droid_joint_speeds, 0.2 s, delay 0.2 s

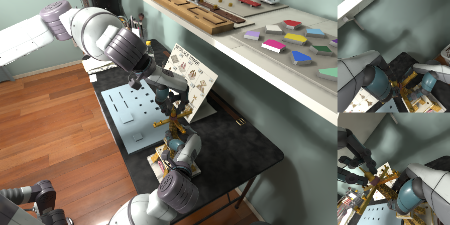R joints 43 27 27 112 82 -77 39, 679 -357 980, 17 94 -31, 98 -18 0, 16, tips 22 38 153, 30 74 154, 6 76 154. L joints 135 -2 -87 88 68 -79 70, 680 -349 1084, 1 -1 -100, -92 38 -1, 5, tips 22 -40 152, 24 -75 154, 9 -56 87. Torso joints 362. Base. Camera 372 -719 1540, 44 57 -70, 78 -63 -2

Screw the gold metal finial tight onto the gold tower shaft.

[0.00, 0.00, 0.00, 0.00, 0.00, 0.00, 0.00, 0.98, 0.000, 0.000, 0.000, 0.000, 0.000, 0.000, 0.000, 0.000, 0.000, 0.00, 0.00, 0.00, 0.00, 0.00, 0.00, 0.00, 1.00, -0.008, -0.003, -0.002, 0.009, 0.000, -0.004, 0.000, 0.000, 0.000, 0.000, 0.000, 0.000, 0.00]
